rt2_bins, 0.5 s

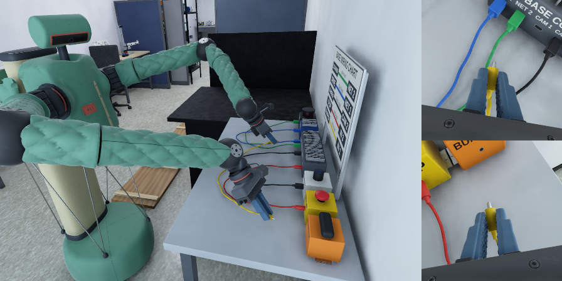R 968 -368 55, 57 -18 -80, -29 -96 1, 13. L 964 97 57, 56 25 -79, 41 -91 -1, 12. Base. Camera 979 -941 586, -25 85 -46, 96 26 -4

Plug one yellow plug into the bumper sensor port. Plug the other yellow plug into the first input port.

0 172 104 117 129 127 177 255 173 66 120 128 128 60 255 128 128 128
